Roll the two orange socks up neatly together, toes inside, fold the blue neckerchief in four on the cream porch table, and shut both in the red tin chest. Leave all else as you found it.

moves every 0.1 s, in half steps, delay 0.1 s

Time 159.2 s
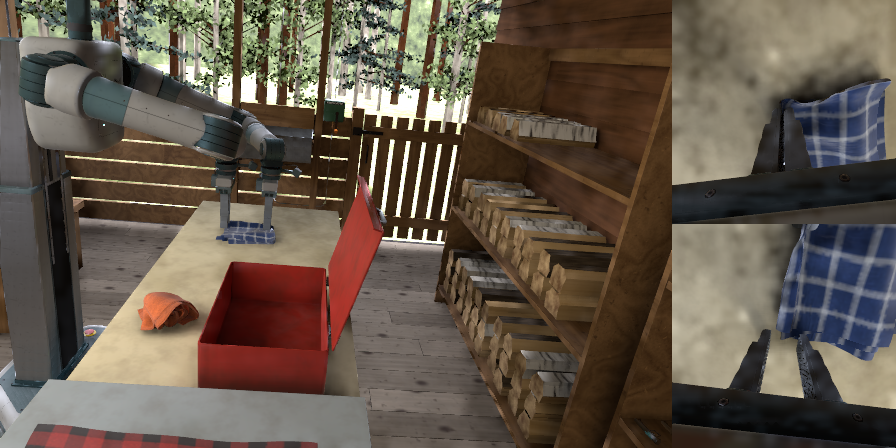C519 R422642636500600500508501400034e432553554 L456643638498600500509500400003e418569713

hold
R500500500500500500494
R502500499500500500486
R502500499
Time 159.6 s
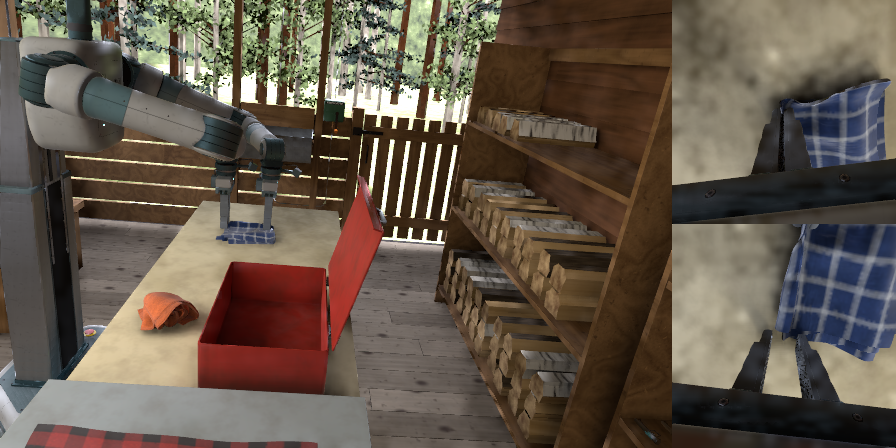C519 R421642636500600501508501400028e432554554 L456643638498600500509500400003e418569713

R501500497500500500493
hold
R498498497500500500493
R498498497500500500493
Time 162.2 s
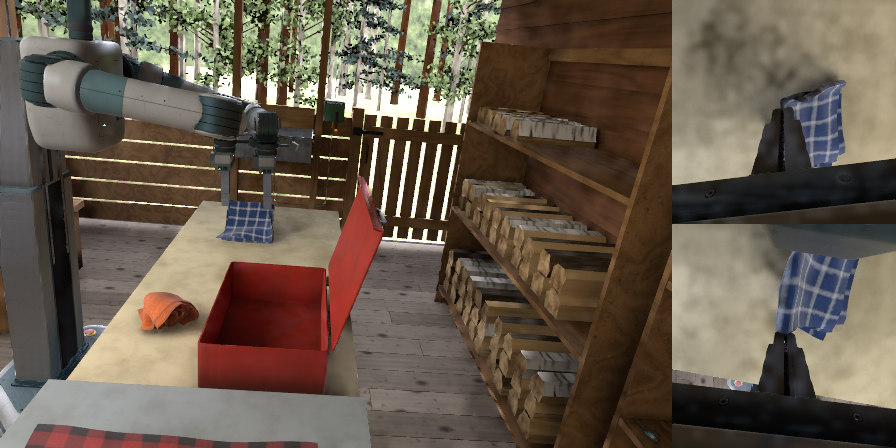C519 R423620629503600501509501400002e433540547 L456620633506600500510500400003e422559712

R525394469500498493500e494422466 L523392473502498492500
R544398472500498493500 L543396475502498492500
R561402473500498493500 L559400477502496492500
R576408475500498493500 L576406477500496493500
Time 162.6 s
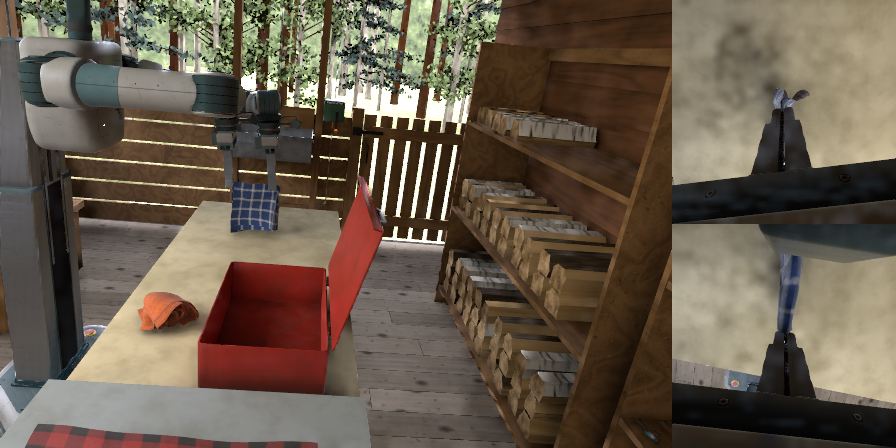C519 R428603624508600501511501401002e433527541 L461603628510599501511500401003e426549707

R586414478500496493500 L587414480499496491500
R594420480500496493500 L594420483499498491500
R598422482502496492500 L596422483501498490500
R598424482502498492500 L597424485502498492500
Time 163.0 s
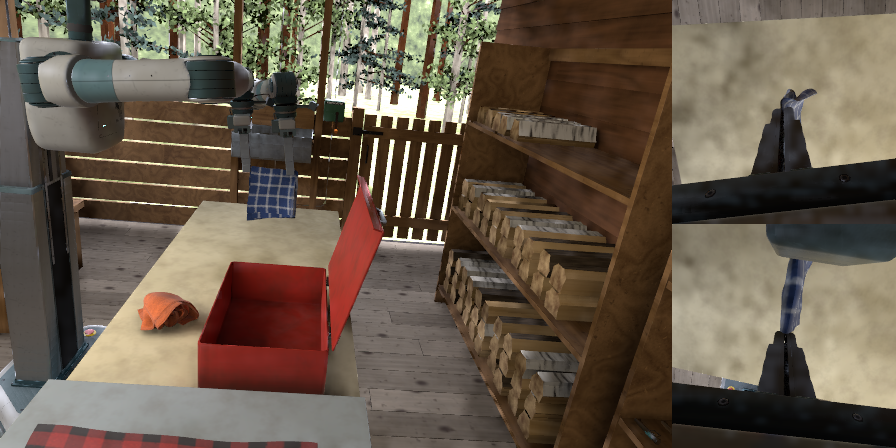C519 R443589621511599502513500401002e431518535 L476589625514599502513500401003e429539700

R592428481502498492500 L592428484502498492500
R565448487 L565448489
R533472493500500496500 L534470494
hold
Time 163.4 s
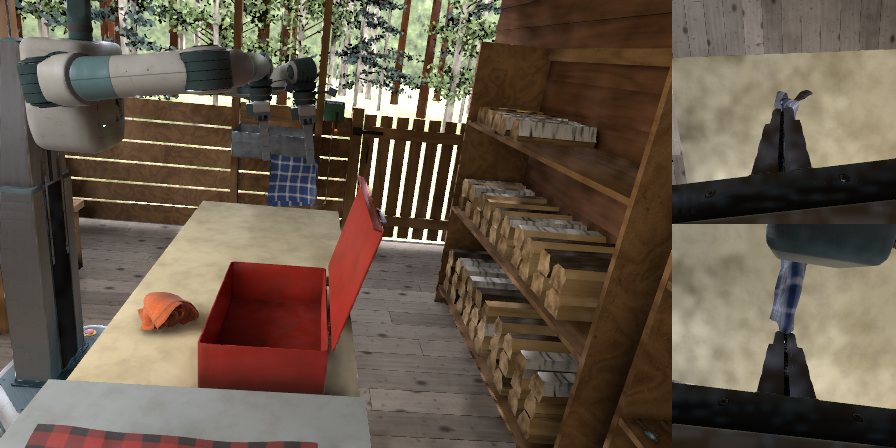C519 R456579618514599503514501401002e430513533 L489579623517599503514500401003e431530690

R501494502
hold
hold
hold
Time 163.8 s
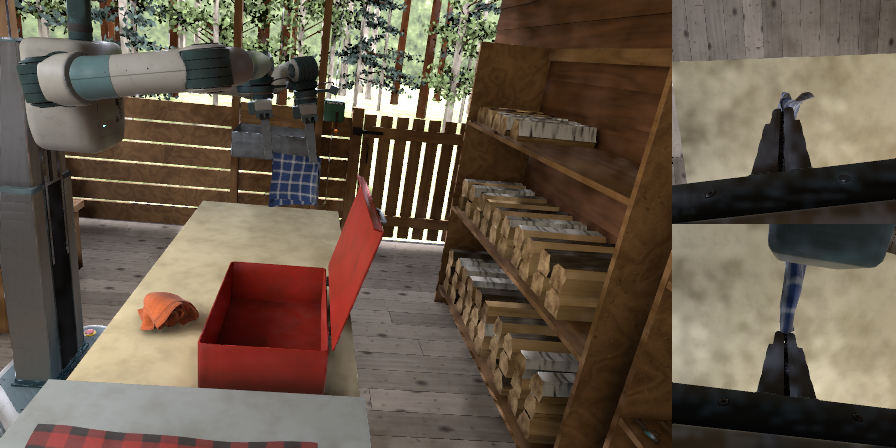C519 R457578618515599502514500401002e429512533 L490578623518598503514500401003e431529690

hold
R497500502 L497498502
hold
hold
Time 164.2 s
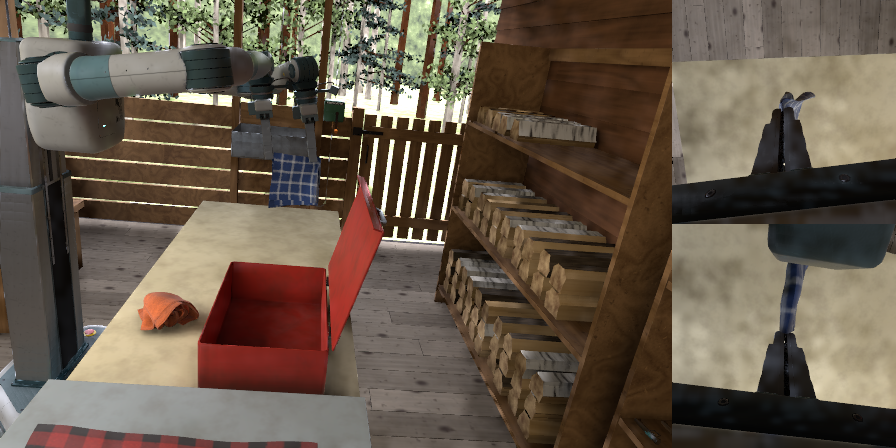C519 R457578618515599503513500401002e429512533 L490578623518598503514500401003e431529690

hold
hold
hold
hold
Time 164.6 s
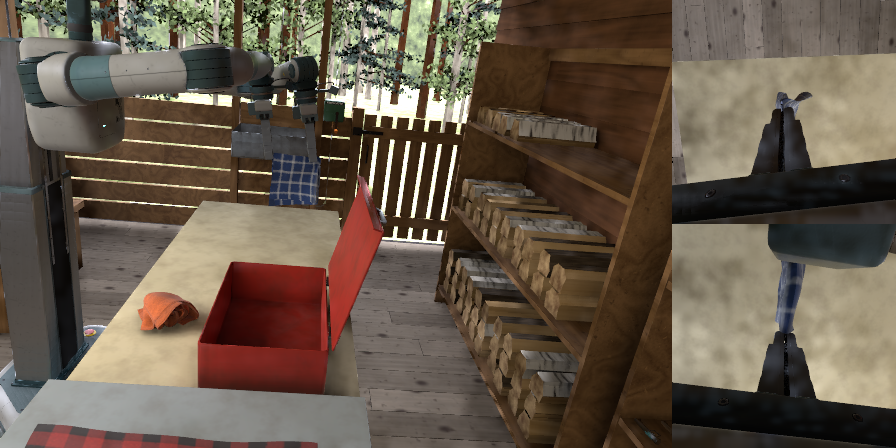C519 R457578618515599503514500401002e429512533 L490578623518598503514500401003e431529690

hold
hold
hold
L498498501
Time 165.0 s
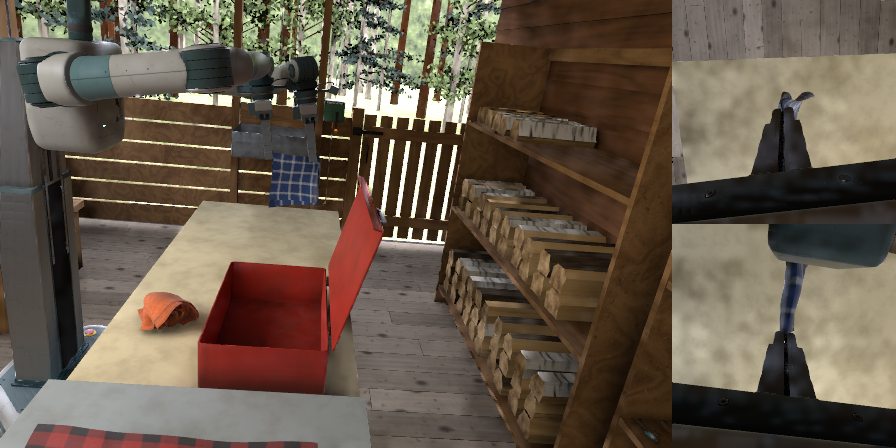C519 R457578618515599503514500401002e430512533 L490578623518598503514500401003e431529690

hold
hold
hold
hold
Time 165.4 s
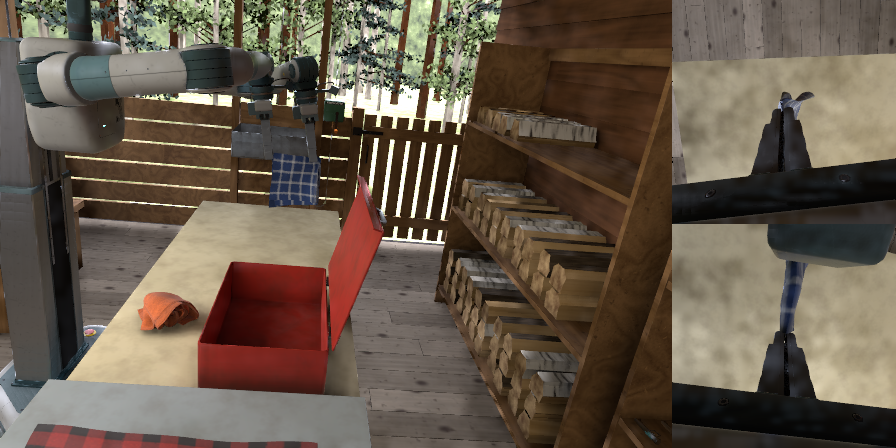C519 R457578618515599503514500401002e430512533 L490578623518598503514500401003e431529690

hold
hold
hold
hold
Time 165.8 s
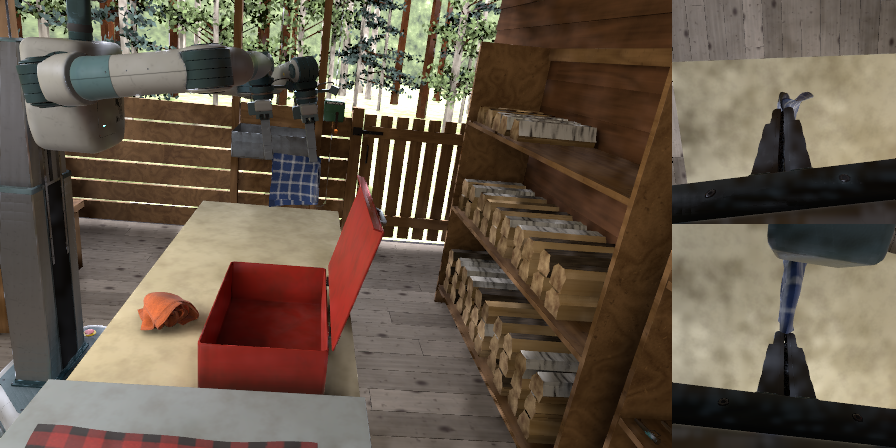C519 R457578618515599503514500401002e430512533 L490578623518598503514500401003e431529690

hold
hold
hold
B500499500
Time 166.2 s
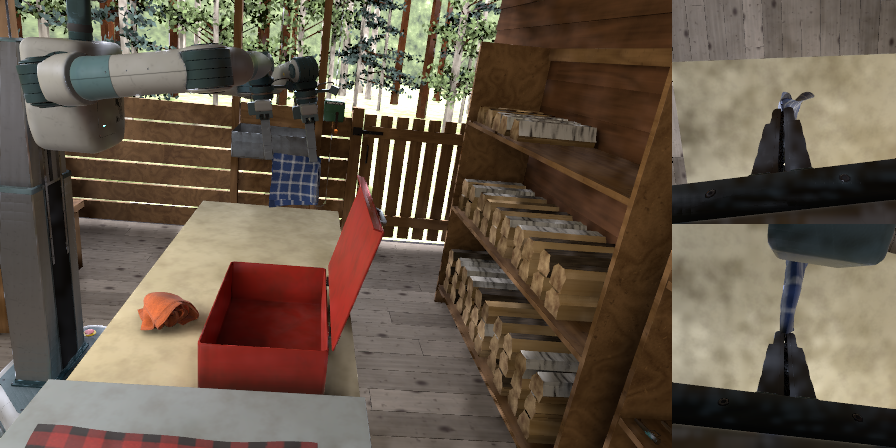C519 R457578618515599503514500401002e429512533 L490578623518598503514500401003e431529690

B500495499
B501488499
B502480498
B502473497
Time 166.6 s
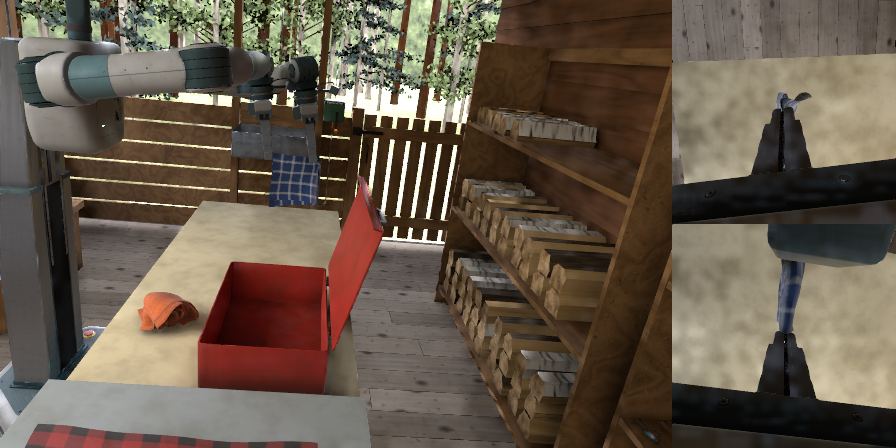C519 R457578615515599502513500401002e430512531 L491578620518598502514500401003e431529687

B502466496
B502459496
B503453496
B503448495
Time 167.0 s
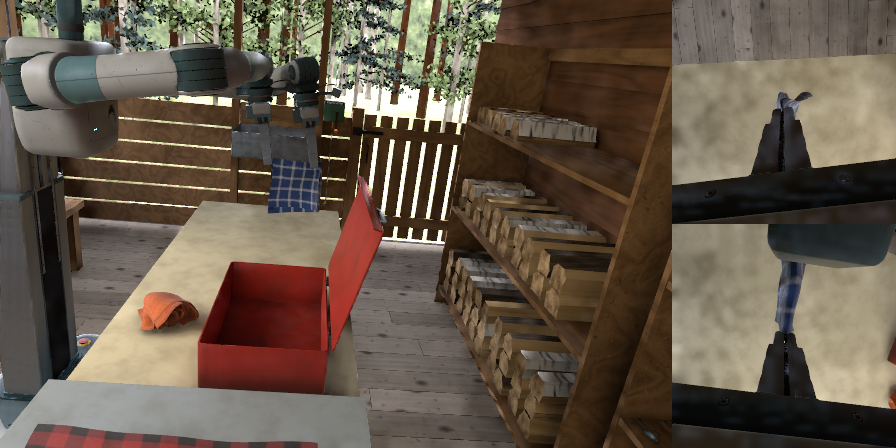C519 R459578597515599502512500401002e430512515 L492578602518598502513500401003e433529672

B504444494
B504439493
B504435493
B504432493
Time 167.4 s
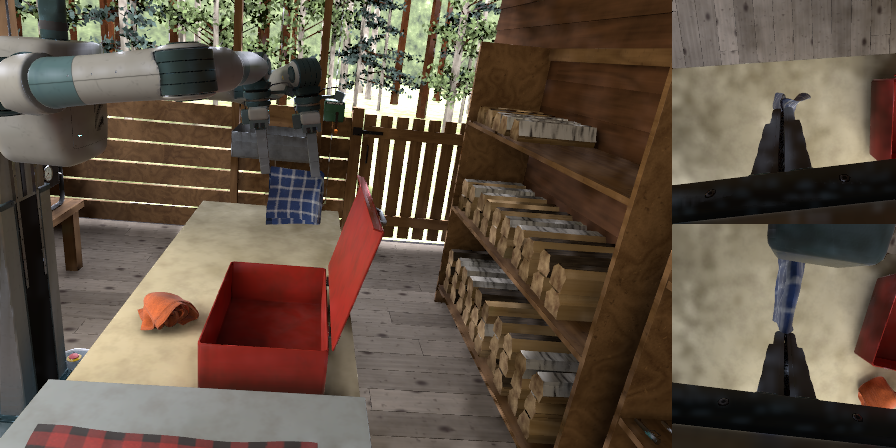C519 R461578569515599502510500401002e430512489 L494578573518598502511500401003e436529645

B504430493
B504429492
B504428492
B504429492
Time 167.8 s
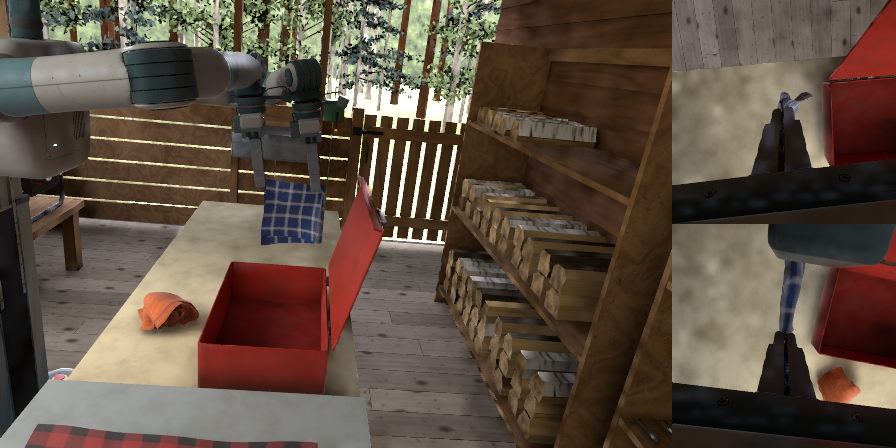C519 R462578535515599502508500400002e430512456 L495578538518598502508500400003e439529612

B504430493
B505432493
B505434493
B504437493
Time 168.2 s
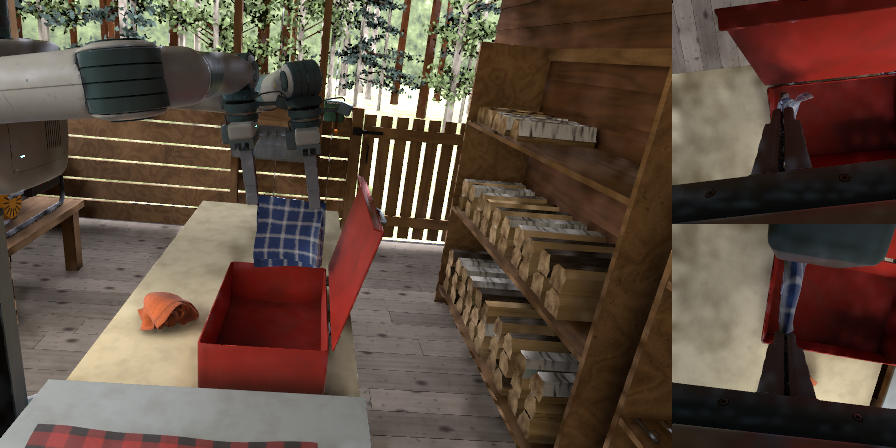C519 R463578501515599502506501400002e429512423 L496578503518598502506500400003e441529579

B503442494
B503447494
B503452495
B503458496
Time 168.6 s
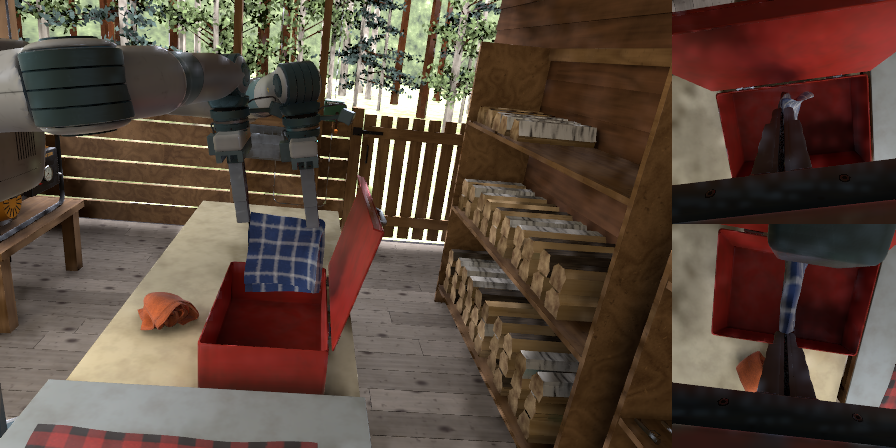C519 R462578473515599501504501400002e427512395 L496578475518598501504501400003e443529550

B502464496
B502471497
B501478498
B501486498
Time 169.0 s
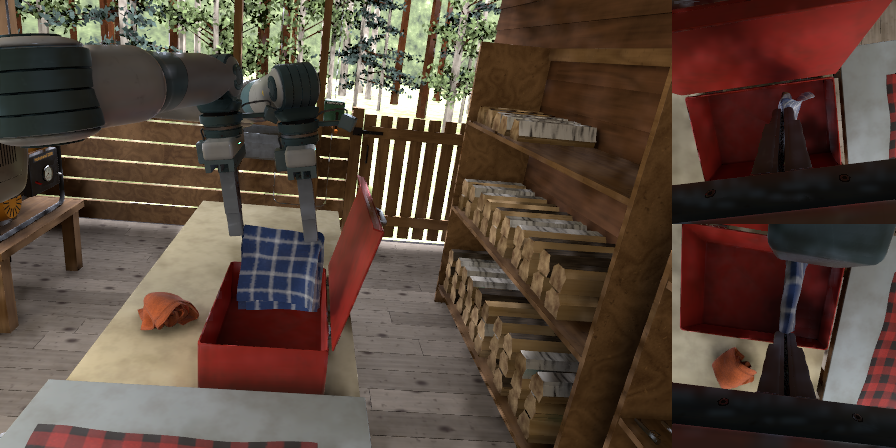C519 R462578457515599501503501400002e426512378 L496578458518598501503501400003e443529533

B500493499
hold
hold
hold
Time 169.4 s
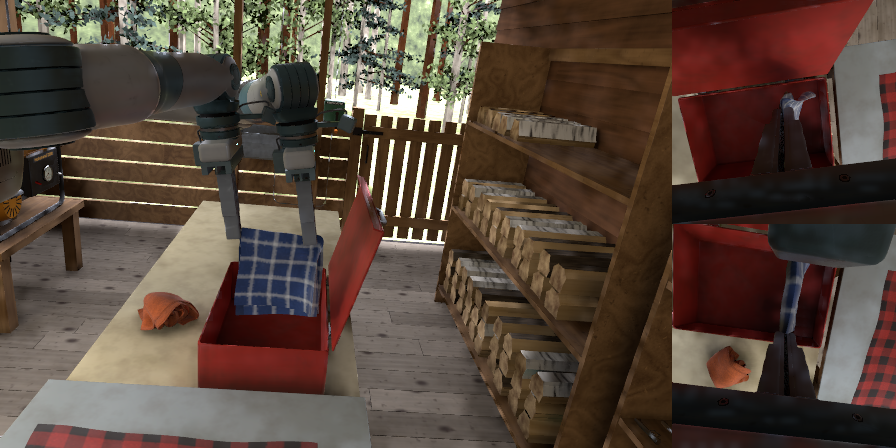C519 R462578455515599501503501400002e425512373 L496578456518598501503500400003e443529529

hold
hold
hold
hold
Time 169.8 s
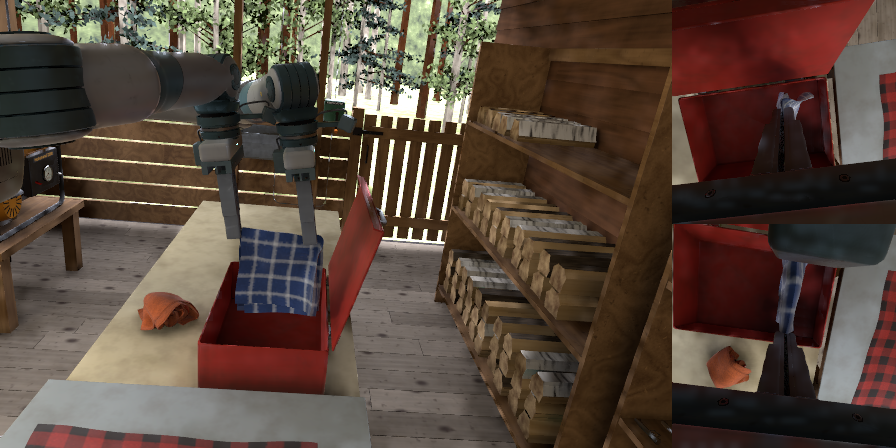C519 R462578454515599501503500400002e425512373 L496578455518598501503500400003e443529529

hold
hold
hold
hold
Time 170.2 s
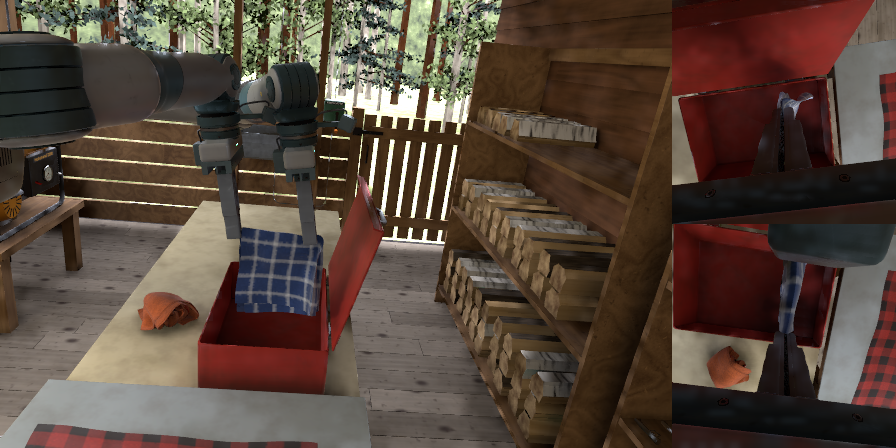C519 R462578455515599501503500400002e425512373 L496578456518598501503500400003e443529528

hold
hold
hold
hold
